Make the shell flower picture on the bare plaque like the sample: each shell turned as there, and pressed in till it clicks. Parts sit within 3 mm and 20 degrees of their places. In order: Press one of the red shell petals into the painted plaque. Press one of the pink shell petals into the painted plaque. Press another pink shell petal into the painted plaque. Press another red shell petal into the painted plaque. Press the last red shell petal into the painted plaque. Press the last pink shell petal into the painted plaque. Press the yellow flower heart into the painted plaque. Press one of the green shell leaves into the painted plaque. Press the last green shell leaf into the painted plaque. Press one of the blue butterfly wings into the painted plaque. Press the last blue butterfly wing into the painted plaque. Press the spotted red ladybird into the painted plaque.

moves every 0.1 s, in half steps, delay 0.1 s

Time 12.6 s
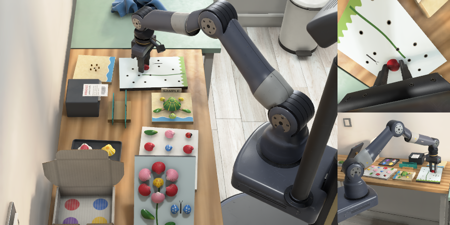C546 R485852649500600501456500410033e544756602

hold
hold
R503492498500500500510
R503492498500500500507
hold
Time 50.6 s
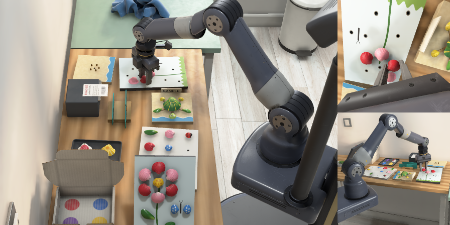C546 R488851631500600500557500418033e547746592

hold
hold
R502510499
R502518499
R502518499
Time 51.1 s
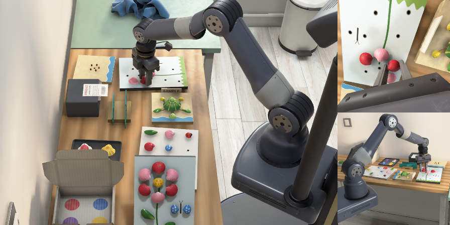C546 R488852631500600500557500418033e546746592

hold
hold
R502506499
R502496499
R502494499
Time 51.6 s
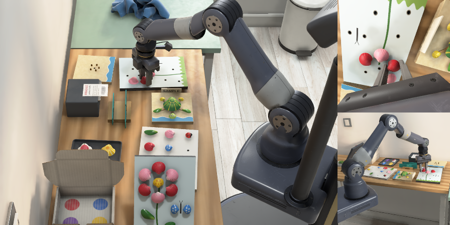C546 R488852631500600500557500418033e546746592

hold
hold
R502494499500500500510
R502494499500500500507
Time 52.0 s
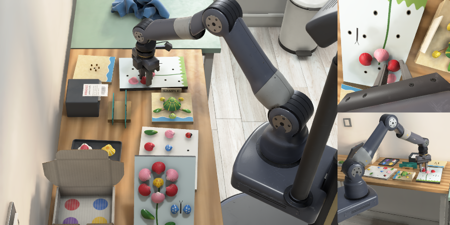C546 R488852631500600500557500418034e546746592

hold
hold
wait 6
R503472498501500502500
R504444495502500503507
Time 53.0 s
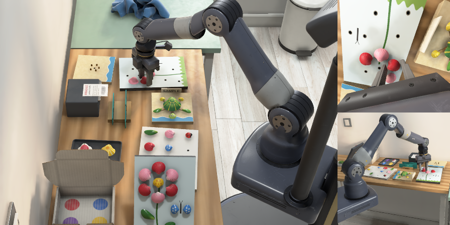C546 R488851631500600500557500418040e546746592

R502428476507494510500
R499428456512488519500
R498440441515482523500
R500460437517480522500
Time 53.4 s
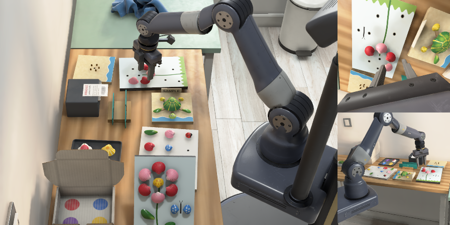C546 R488837625492600505560509421047e554736584

R497472434516476521500
R499478430515474519500
R501486419511470514500
R504490406508468507500
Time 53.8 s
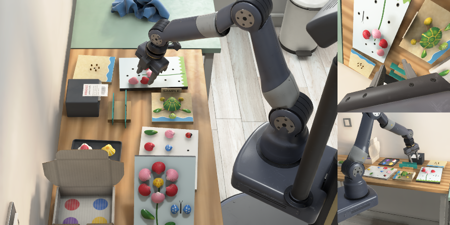C546 R488831611474596514570528434047e564726573

R504492401504466502500
R506494397503464498500
R506498397502464496500
R507500401500466493500
